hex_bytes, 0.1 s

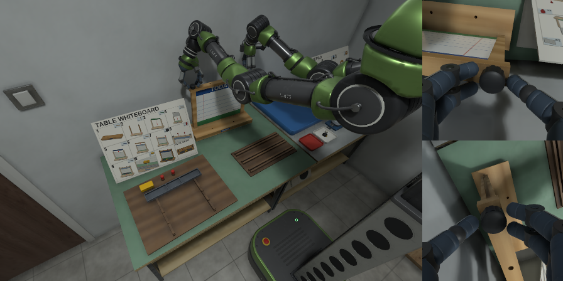R 193 560 1025, 3 100 -9, 25 -9 -96, 29, tips 0 -24 145, 12 23 147, -12 22 146. L -84 560 887, 9 100 4, -89 10 -44, 30, tips 0 24 145, 12 -23 147, -12 -23 147. Base. Camera 874, 1 73 68, 100 -1 0

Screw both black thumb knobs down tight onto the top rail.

7F87FD80080780A744C3A8008008008008008008008008007FE8058017F17DB74EC3F800800800800800800800800800800800800
